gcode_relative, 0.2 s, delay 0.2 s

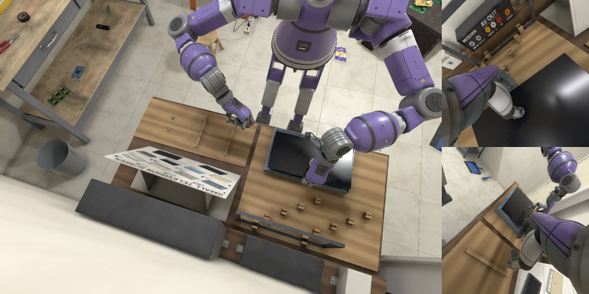R 403 -157 966, 31 1 -95, 2 100 1, 17, tips 17 25 107, 17 69 108, 6 43 74, -10 40 66. L 489 145 924, -34 0 -94, -94 4 34, 44, tips 15 -19 124, 24 -81 124, 7 -76 125, -10 -41 65. Camera 836 -28 1853, -34 -18 -92, -31 95 -7

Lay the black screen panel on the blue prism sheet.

T1 G91 G1 X0.0 Y0.0 Z0.0 A0.0 B0.0 C0.0 S16.7
T2 G91 G1 X0.6 Y0.0 Z-0.1 A0.0 B0.0 C0.0 S40.4
